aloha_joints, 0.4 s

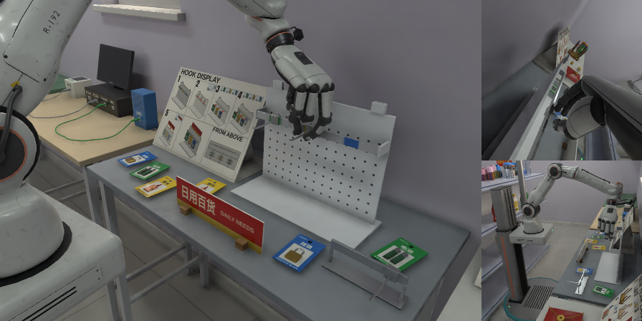R joints 5 33 81 -65 91 80, 658 -186 230, -6 1 -100, -18 -98 0, 16, tips 21 48 177, 33 85 178, 9 85 178, -14 57 93, -30 56 84. Torso joints 561. Base. Camera -104 -550 542, 73 53 -43, 59 -81 1
[0.088, 0.575, 1.420, -1.128, 1.584, 1.396, 0.12, 0.021, 0.048, 0.177, 0.033, 0.085, 0.178, 0.009, 0.085, 0.178, -0.014, 0.057, 0.093, -0.030, 0.056, 0.084, 0.561, 0.000, 0.000, 0.000]

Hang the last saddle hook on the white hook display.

[0.138, 0.485, 1.456, -1.130, 1.589, 1.318, 0.12, 0.022, 0.047, 0.177, 0.033, 0.085, 0.178, 0.009, 0.085, 0.178, -0.014, 0.057, 0.093, -0.030, 0.055, 0.085, 0.561, 0.000, 0.000, 0.000]
